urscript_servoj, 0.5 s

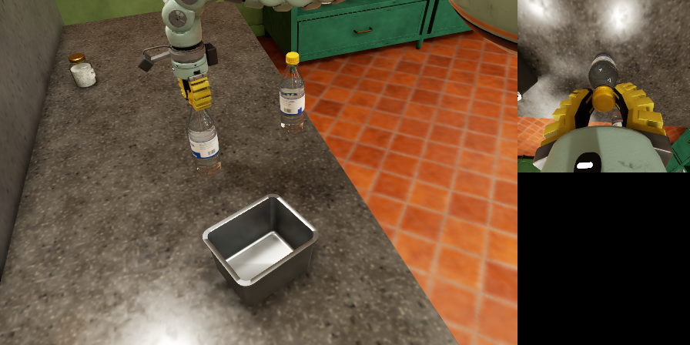R joints -47 20 -18 10 -18 -34 151, 383 445 977, 1 1 -100, 97 26 1, 29. Torso joints 730. Camera -350 483 1420, 71 -16 -68, -27 -96 -5
servoj([-0.8275, 0.3488, -0.3202, 0.1717, -0.3162, -0.6011, 2.6292])
rq_move(170)
set_torso([0.730])

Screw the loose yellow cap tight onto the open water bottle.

servoj([-0.8323, 0.3615, -0.3104, 0.1561, -0.2824, -0.5942, 2.6522])
rq_move(130)
